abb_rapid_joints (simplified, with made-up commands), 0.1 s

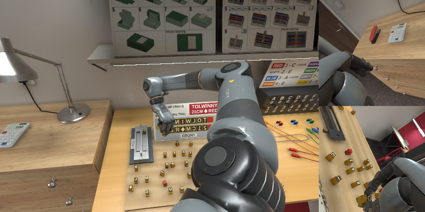R joints 50 91 -76 77 -61 106 2, 379 -443 984, -4 24 -97, -97 21 9, 0, tips 16 34 123, 24 56 124, 6 45 64, -14 42 57. L joints 42 56 -21 124 51 -99 50, 569 208 1183, 0 0 -100, -100 0 0, 96, tips 17 13 122, 29 -106 123, 6 -107 125, -18 -107 121. Torso joints 725. Base. Head -51 38. Camera 105 -68 1493, 50 -61 -61, -78 -63 0
T_ROB_R: MoveAbsJ [50.5,91.0,-76.2,77.3,-60.5,105.5,1.9], v10, fine, tool0;
T_ROB_R: g_MoveTo 0.3;
T_ROB_R: Set_thumb [15.5,33.9,122.9];
T_ROB_R: Set_index [24.3,56.5,124.4];
T_ROB_R: Set_middle [5.6,44.9,63.7];
T_ROB_R: Set_ring [-13.5,42.4,56.6];
T_ROB_L: MoveAbsJ [42.4,56.1,-20.6,123.7,51.0,-99.1,50.2], v10, fine, tool0;
T_ROB_L: g_MoveTo 96.0;
T_ROB_L: Set_thumb [16.9,12.6,122.0];
T_ROB_L: Set_index [29.1,-106.0,123.5];
T_ROB_L: Set_middle [5.6,-106.9,124.6];
T_ROB_L: Set_ring [-18.0,-107.0,121.0];
Set_torso [724.6];
Set_base [0.0,0.0,0.0];
Set_head [-50.9,37.6];

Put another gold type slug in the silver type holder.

T_ROB_R: MoveAbsJ [57.1,78.4,-76.0,68.3,-70.3,112.1,-4.7], v600, fine, tool0;
T_ROB_R: g_MoveTo 0.0;
T_ROB_R: Set_thumb [18.1,45.4,120.0];
T_ROB_R: Set_index [23.5,45.8,120.4];
T_ROB_R: Set_middle [5.6,44.4,63.7];
T_ROB_R: Set_ring [-13.3,42.0,56.8];
T_ROB_L: MoveAbsJ [42.4,56.2,-20.5,123.7,51.1,-99.2,50.2], v10, fine, tool0;
Set_head [-50.7,37.6];
